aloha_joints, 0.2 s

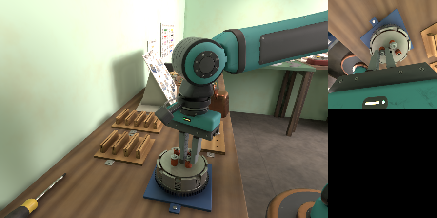R joints -34 6 94 0 79 138, 608 367 89, 1 0 -100, 97 -24 1, 17. Camera 532 744 371, 32 -86 -39, -93 -36 1
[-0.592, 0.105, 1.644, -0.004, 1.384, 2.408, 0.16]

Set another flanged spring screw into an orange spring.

[-0.592, 0.106, 1.646, -0.006, 1.386, 2.894, 0.00]
